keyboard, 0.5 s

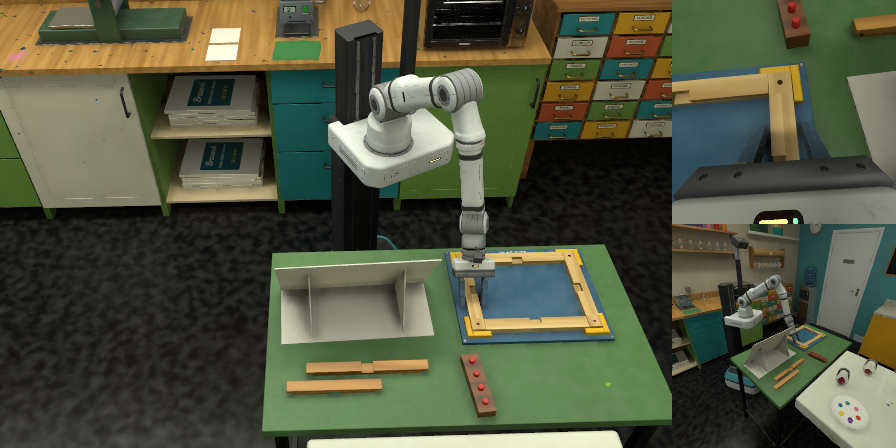R 374 1438 1160, 1 82 -58, -100 0 -2, 48. Base. Camera 1470, -1 70 72, 100 1 0

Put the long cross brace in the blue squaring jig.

> d38 r43 w30 e2 x5
